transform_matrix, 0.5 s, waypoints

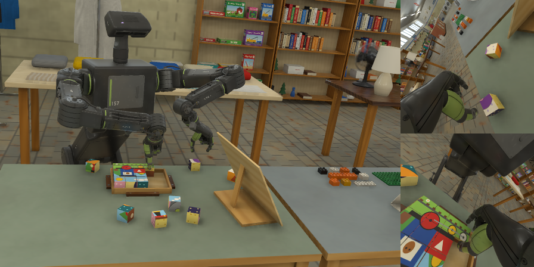R 332 9 57, 3 5 -100, -94 33 -1, 31, tips 14 14 125, 15 77 125, 7 43 71, -10 41 63, -22 39 57. L 327 257 84, -21 6 -98, -27 -96 0, 34, tips 15 -13 124, 15 -80 125, 6 -44 74, -10 -40 66, -21 -39 59. Base. Camera 1723 -720 742, -78 54 -33, 53 84 11
right matrix: -0.332 -0.943 0.028 0.332 -0.942 0.333 0.047 0.009 -0.054 -0.011 -0.999 0.057; gripper: 0.031; thumb: 0.014 0.014 0.125; index: 0.015 0.077 0.125; middle: 0.007 0.043 0.071; ring: -0.010 0.041 0.063; little: -0.022 0.039 0.057
left matrix: 0.940 -0.270 -0.207 0.327 -0.264 -0.963 0.058 0.257 -0.215 0.000 -0.977 0.084; gripper: 0.034; thumb: 0.015 -0.013 0.124; index: 0.015 -0.080 0.125; middle: 0.006 -0.044 0.074; ring: -0.010 -0.040 0.066; little: -0.021 -0.039 0.059
base: 0.000 0.000 0.000

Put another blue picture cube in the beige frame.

right matrix: -0.593 -0.804 0.040 0.366 -0.803 0.595 0.036 -0.002 -0.053 -0.011 -0.999 0.091; gripper: 0.033; thumb: 0.015 0.013 0.125; index: 0.015 0.080 0.125; middle: 0.007 0.043 0.074; ring: -0.010 0.040 0.066; little: -0.022 0.039 0.058
left matrix: 0.943 -0.262 -0.206 0.328 -0.256 -0.965 0.055 0.231 -0.214 0.001 -0.977 0.036; gripper: 0.026; thumb: 0.015 -0.018 0.124; index: 0.015 -0.075 0.125; little: -0.021 -0.039 0.058
